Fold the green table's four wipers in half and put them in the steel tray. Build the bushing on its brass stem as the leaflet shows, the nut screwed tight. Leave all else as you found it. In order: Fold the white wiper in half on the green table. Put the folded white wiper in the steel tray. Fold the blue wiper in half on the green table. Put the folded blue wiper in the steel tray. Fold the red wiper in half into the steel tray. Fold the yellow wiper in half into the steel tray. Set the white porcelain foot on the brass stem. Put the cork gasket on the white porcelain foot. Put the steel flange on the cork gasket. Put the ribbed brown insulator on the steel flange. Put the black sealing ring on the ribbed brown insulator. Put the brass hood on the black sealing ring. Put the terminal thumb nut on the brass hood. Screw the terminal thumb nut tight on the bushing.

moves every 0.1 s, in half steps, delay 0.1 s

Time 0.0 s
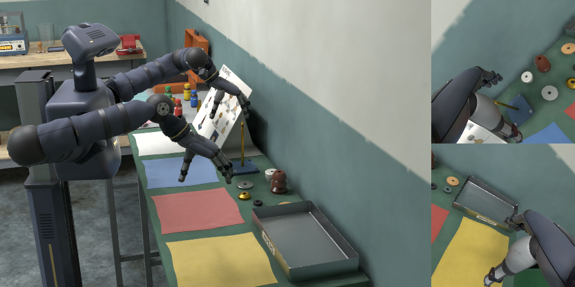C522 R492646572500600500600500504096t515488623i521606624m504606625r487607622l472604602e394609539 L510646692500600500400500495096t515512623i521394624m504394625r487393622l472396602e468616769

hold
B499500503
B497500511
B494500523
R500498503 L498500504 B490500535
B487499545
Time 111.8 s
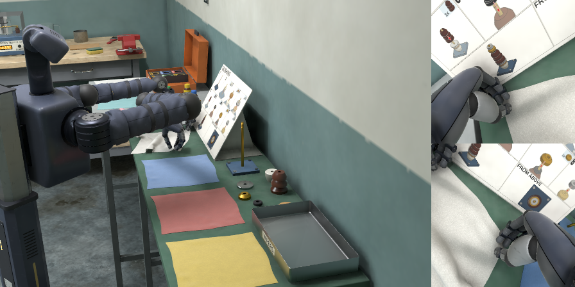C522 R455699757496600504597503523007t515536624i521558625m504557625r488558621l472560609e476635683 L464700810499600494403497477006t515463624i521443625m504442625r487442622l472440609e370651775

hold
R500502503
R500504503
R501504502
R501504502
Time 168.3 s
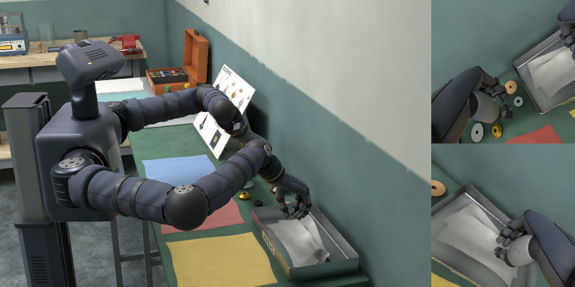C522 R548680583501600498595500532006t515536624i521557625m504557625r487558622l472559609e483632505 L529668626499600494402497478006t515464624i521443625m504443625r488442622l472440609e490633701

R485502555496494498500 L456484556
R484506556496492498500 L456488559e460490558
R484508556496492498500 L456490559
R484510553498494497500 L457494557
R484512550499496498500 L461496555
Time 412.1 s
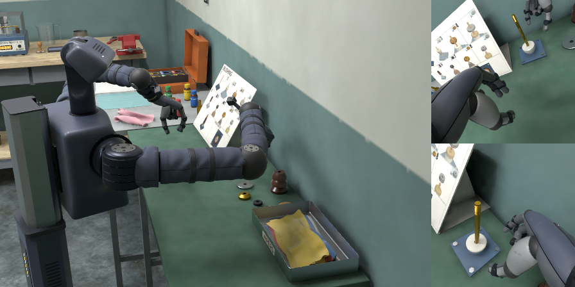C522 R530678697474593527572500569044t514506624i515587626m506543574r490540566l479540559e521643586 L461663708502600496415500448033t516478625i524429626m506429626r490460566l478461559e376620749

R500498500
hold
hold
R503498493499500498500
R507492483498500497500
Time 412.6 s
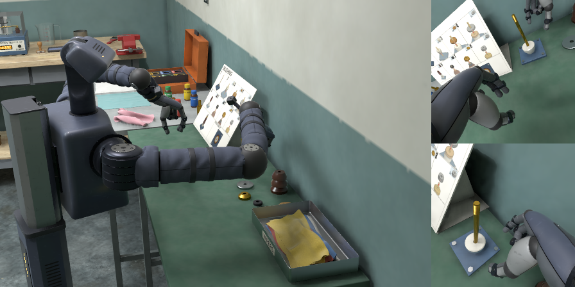C522 R530678697474593527573500569044t514506624i515587626m506543574r490540566l479540559e521642586 L461664708502600496415500448033t516478625i524429626m506429626r490460566l478461559e376620749

R510488469494500495500e504480475
R511484457491498491500
R516482447490498490500
R519484440489498491500
R522486438487498489500
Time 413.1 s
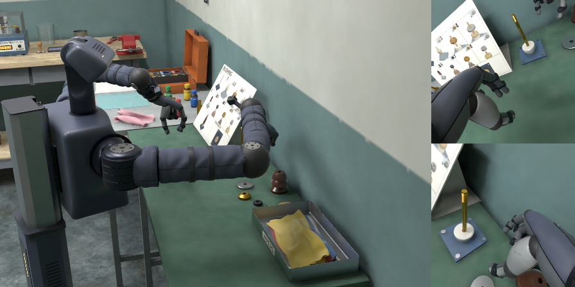C522 R534675686481596520572500569044t514506624i515587626m506543574r490540566l479540559e522638579 L461663708502600495415500448033t516478625i524429626m506429626r490460566l478461559e376620749

R522488438487498489500
R522494438490498490500
R522496438491496491500
R522498438493496493500e496488449
R521502436493496493500
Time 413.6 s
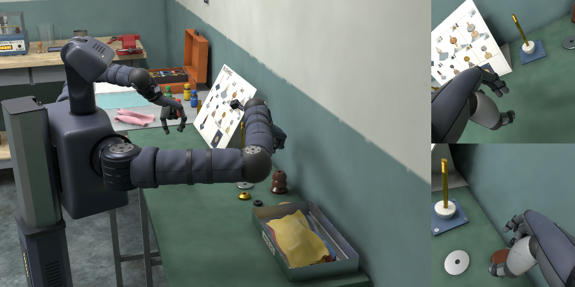C522 R540673669489599511570500571044t514506624i515587626m506543574r490540566l479540559e522636567 L461664708502600495415500448033t516478625i524429626m506429626r490460566l478461559e376620749

R522508435493496493500
R523514432493496493500
R523520432494496495500
R524524434494496495500
R523528439494496495500
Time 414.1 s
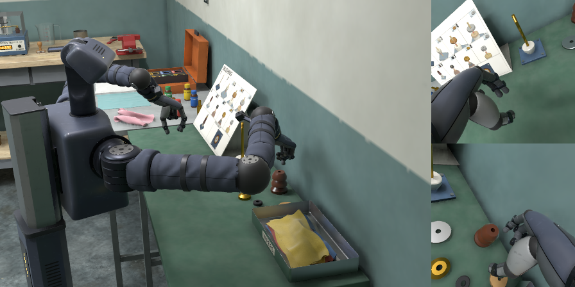C522 R546676650496600505568500574044t514506624i515587626m506543574r490540566l479540559e520636552 L461663708502600496415500448033t516478625i524429626m506429626r490460566l478461559e376621749

R519530444495498496500
R518534453496498498500e487506460
R516540461498500497500
R514546468498500497500
R511552475
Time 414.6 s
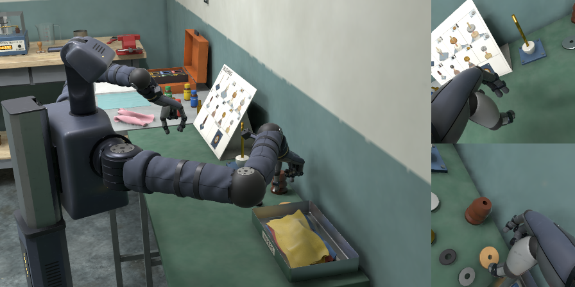C522 R551684638499600501566500575044t514506624i515587626m506543574r490540566l479540559e516639541 L461663708502600496415500448033t516478625i524429626m506429626r490460566l478461559e376620749

R508548484
R506538488
R503522493
R500510497
hold
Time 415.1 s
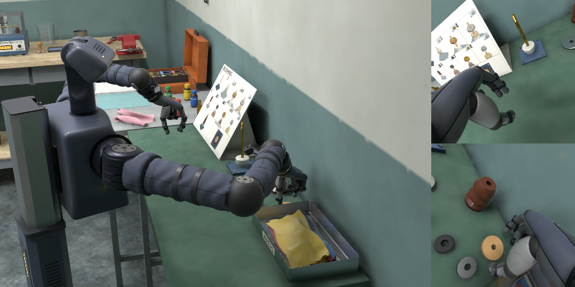C522 R553695634499600500566500575044t514506624i515587626m506543574r490540566l479540559e515643538 L461663708502600496415500448033t516478625i524429626m506429626r490460566l478461559e376620749

hold
Rt501500500
R500502500499500498500t501502500i501498500
R501506502t501507500i501493500m500500498r500500498l500500499
R500512500t500502500i500499500m500501500r499500500l500499500
R500514500t500506500i500495500m500500499r500500499
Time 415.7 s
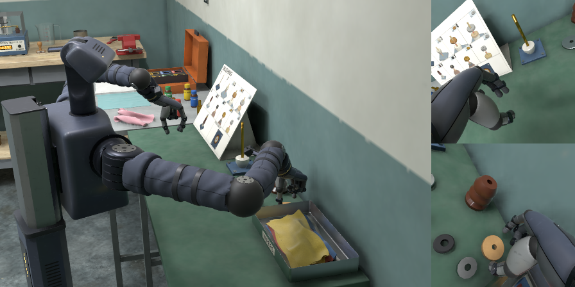C522 R554696634500600500566500575039t515510624i515583626m506543574r490540565l478540559e515643538 L461663708502600496415500448033t516478625i524429626m506429626r490460566l478461559e376620749

R500516500t500499500i500502500m500500501r500500501
R500516500
R500512500i500502500
R500508500
hold
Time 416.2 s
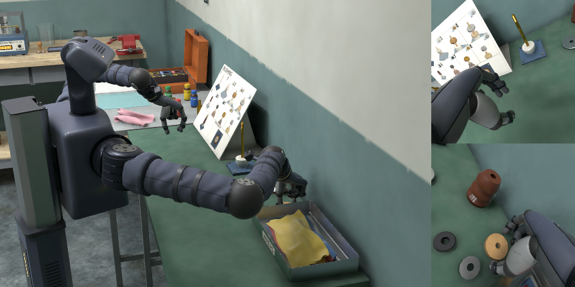C522 R554700634500600500566500575039t515510624i515584626m506543574r490540566l478539559e515645538 L461663708502600496415500448033t516478625i524429626m506429626r490460566l478461559e376620749

R500502500
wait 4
R500502500
hold
R500502500
R499502498
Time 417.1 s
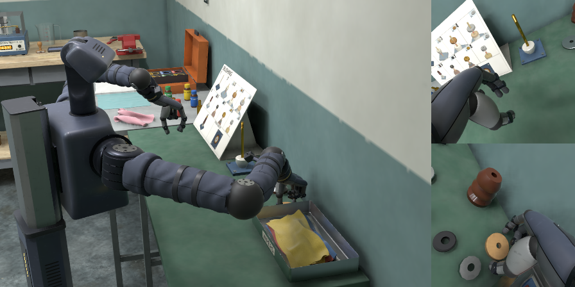C522 R554701634500600500566500575039t515510624i515584626m506543574r490540566l478539559e515645538 L461663708502600496415500448033t516478625i524429626m506429626r490460566l478461559e376620749

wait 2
R500502500
Rt500504500i500496500
Rt500505500i500495500
hold
Rt500504500i500495500
Rt500504500i500495500
R500500500
Rt500498500i500495500
Ri500495500
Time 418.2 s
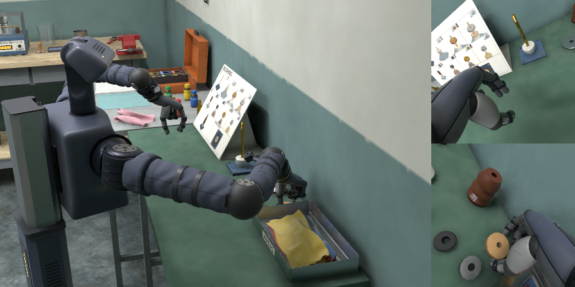C522 R554701634500600500566500575032t515515624i515580626m506543574r490540566l478539559e515645538 L461663708502600496415500448033t516478625i524429626m506429626r490460566l478461559e376620749

R500502500i500495500
Rt500499500i500494500
Ri500494500
Ri500494500
Ri501493500
Rt500505500i501495499
R499502498t500509499i501491498m500500498r500501498l501501499
Rt500512499i501489498m500500497r500500497l501501497
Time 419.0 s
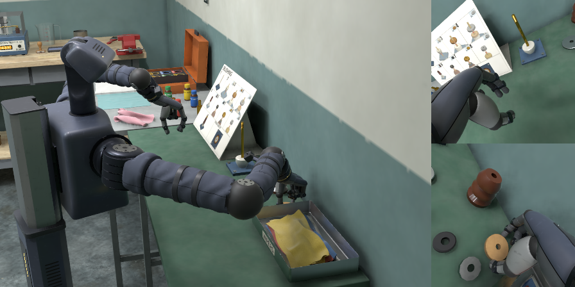C522 R554701634500600500566500575033t515512625i515575626m506543574r490540566l478539559e515645538 L461663708502600496415500448033t516478625i524429626m506429626r490460566l478461559e376620749

Ri501489498m500500497
Rt501511499i501488498m500500497r500500497
Rm500500497r500500497l500500498
Rm500500497l500500498
Rm500500497r500500497l500501498
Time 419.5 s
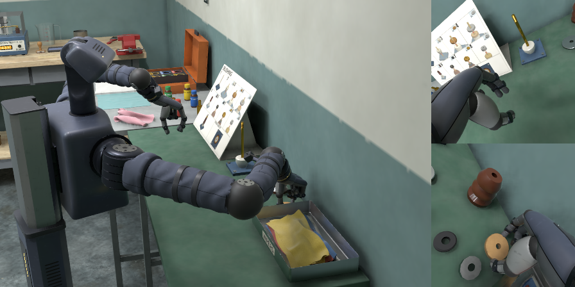C522 R554701634500600500566500575030t515514624i515575625m506544570r490540562l479540556e515645538 L461663708502600496415500448033t516478625i524429626m506429626r490460566l478461559e376620749

R502498499
R502488499m500500497r500501497l500501498
R500476500
R497460502m500500497l500501498
R493448505m500501498r499501499l500501498
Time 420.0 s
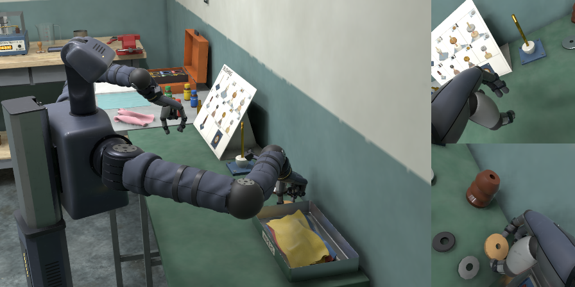C522 R554699634500600500566500575030t515514624i514574625m506544566r490541558l479541553e515644538 L461664708502600496415500448033t516478625i524429626m506429626r490460566l478461559e376620749

R491438509
R488436514498502501500
R486438518m500501499r500501499
R485444523
R483448532e511474529
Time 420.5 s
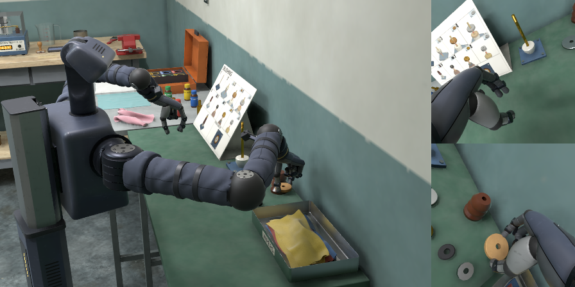C522 R551683636500600499567501574031t515514624i514574625m506545563r490542557l478542551e516640540 L461663708502600496415500448033t516478625i524429626m506429626r490460566l478461559e376620749

R482452537500502500500
R481454546
R480456554500502500500
R477460558500502500500
R479462560
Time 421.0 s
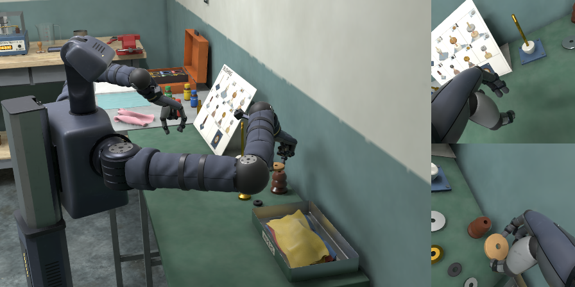C522 R546670647500600499568501573031t515514624i514574625m506545563r490542556l478542551e520634550 L461664708502600496415500448033t516478625i524429626m506429626r490460566l478461559e376620749

R479464560500502500500
R479466560502504499500e506474560
R477470558e503474559
R476472556500502500500e501478556
R476472556500502500500e499478560
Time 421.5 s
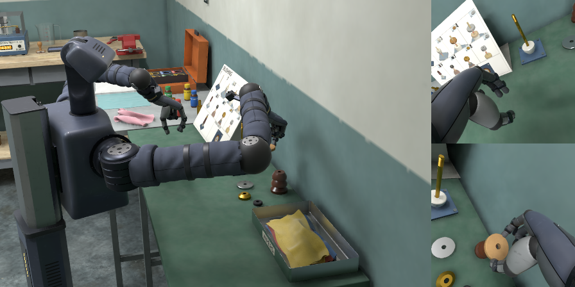C522 R540661663500600500569500572031t515514624i514574625m506545563r490542556l478542551e522628566 L461664708502600496415500448033t516478625i524429626m506429626r490460566l478461559e376620749

R476472559
R477474561500502500500
R477476561
R475480562502502499500
R475484562
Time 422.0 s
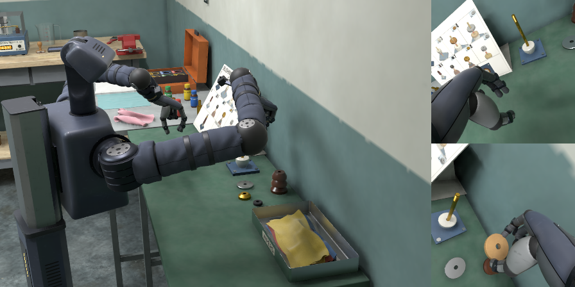C522 R534654679500600499571501571031t515514624i514574625m506545563r490542556l478542551e520623583 L461663708502600496415500448033t516478625i524429626m506429626r490460566l478461559e376620749

R477488561500502500500
R477492561500502500500e479484564
R477498563e477486561
R477502563502502499500
R479504557
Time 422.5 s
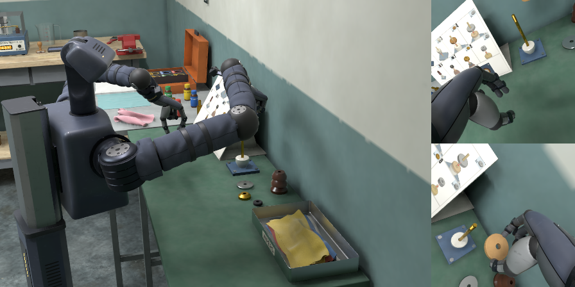C522 R528651696500600499572501570031t515514624i514574625m506545563r490542556l478542551e515619600 L461664708502600496415500448033t516478625i524429626m506429626r490460566l478461559e376620749

R482506550500502500500
R486506539
R488506528
R495502513502502499500
hold
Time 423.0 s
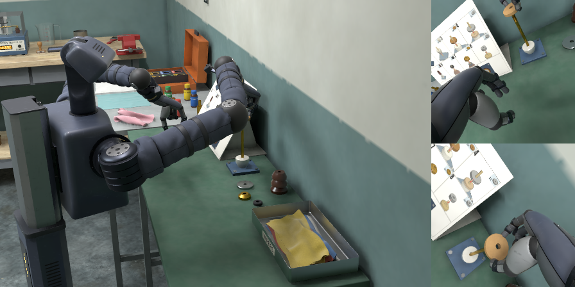C522 R523652709500600499573501569031t515514624i514574625m506545563r490542556l478542551e510620612 L461664708502600496415500448033t516478625i524429626m506429626r490460566l478461559e376620749

hold
R500500500
hold
R497504500500498500500
R498508497
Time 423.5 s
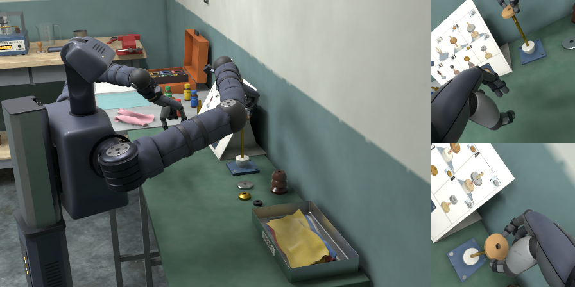C522 R523653709500600500573500568031t515514624i514574625m506545563r490542556l478542551e509620613 L461663708502600496415500448033t516478625i524429626m506429626r490460566l478461559e376620749

R500510497
R500510500
R500512500
R497512500
R499510498
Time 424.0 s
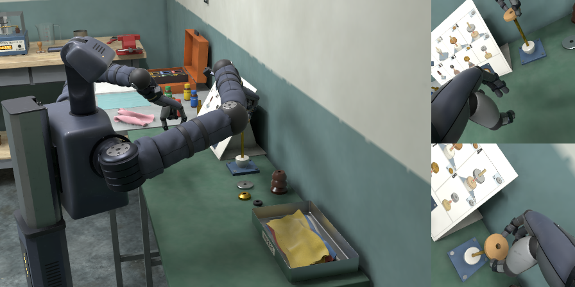C522 R523655709500600500573500569031t515514624i514574625m506545563r490542556l478542551e510621612 L461663708502600496415500448033t516478625i524429626m506429626r490460566l478461559e376620749

R500510500
R500512500
R500512500
R500510500
R500508500
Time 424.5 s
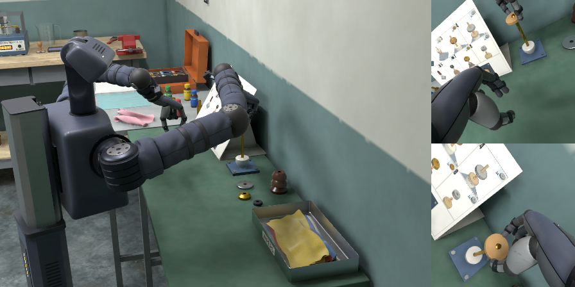C522 R523658709500600500573500569031t515514624i514574625m506545563r490542556l478542551e511623612 L461663708502600496415500448033t516478625i524429626m506429626r490460566l478461559e376620749

R500506500
hold
hold
hold
R500502497501500502500
R500508497505500504500
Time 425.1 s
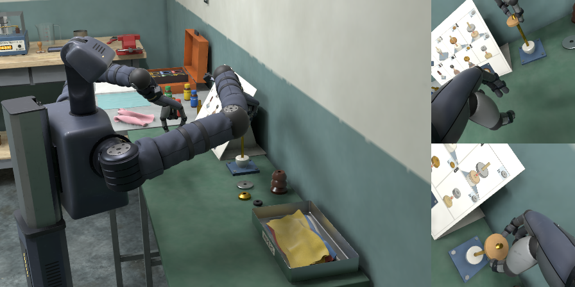C522 R523660709500600500573500569031t515514624i514574625m506545563r490542556l478542551e511624612 L461663708502600496415500448033t516478625i524429626m506429626r490460566l478461559e376620749

R500512497507500507500
R502514496509500509500
R502512496510500510500e512512479
R500510497513500511500
R502510496514500512500
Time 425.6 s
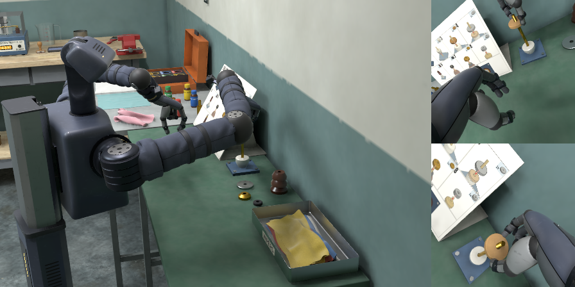C522 R523663709494600506573500569031t515514624i514574625m506545563r490542556l478542551e513627608 L461663708502600496415500448033t516478625i524429626m506429626r490460566l478461559e376620749

R502508496512500513500
R503510498511500512500
R500512497513500511500
R500510497514500512500
R502512496515500514500
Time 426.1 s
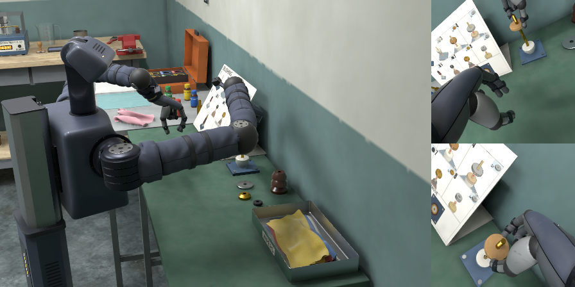C522 R523665709483597518573500569031t515514624i514574625m506545563r490542556l478542551e517632603 L461664708502600495415500448033t516478625i524429626m506429626r490460566l478461559e376620749

R502514496514500512500
R500516497511500512500
R502518499507500507500
R500522500503500505500
R498526501502500503500
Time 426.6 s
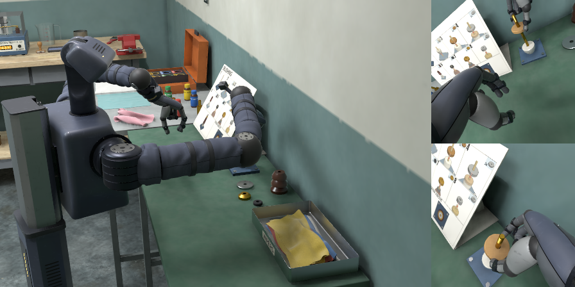C522 R523669708473592528573500569031t515514624i514574625m506545563r490542556l478542551e519639598 L461664708502600496415500448033t516478625i524429626m506429626r490460566l478461559e376620749

R499528498
R499528498
R498528501e500512493
R498528501e500508500
R500528500e500510500
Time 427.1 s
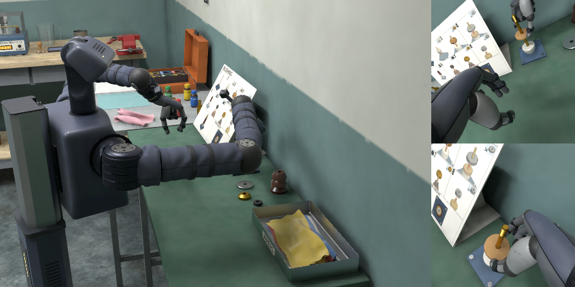C522 R523676708472591529573500568031t515514624i514574625m506545563r490542556l478542551e519643597 L461663708502600496415500448033t516478625i524429626m506429626r490460566l478461559e376620749

R500526500e499514496
R499526498e499514496
R497524500e499512496
R498522501
R497520500500498500500r500501500
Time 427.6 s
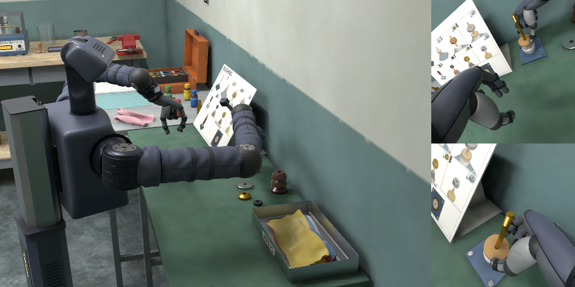C522 R524683708472591530573500568025t516519624i514573625m506545563r490542556l478542551e519646596 L461664708502600496415500448033t516478625i524429626m506429626r490460566l478461559e376620749

R497516500
hold
hold
hold
R494506499
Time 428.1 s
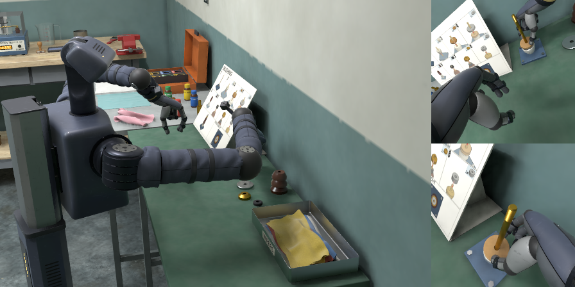C522 R524686709472591530572500569024t516520624i515572625m506545563r490543556l478542551e518648596 L461663708502600496415500448033t516478625i524429626m506429626r490460566l478461559e376620749

R494510499501502502500
hold
R494506499498500501500
hold
hold
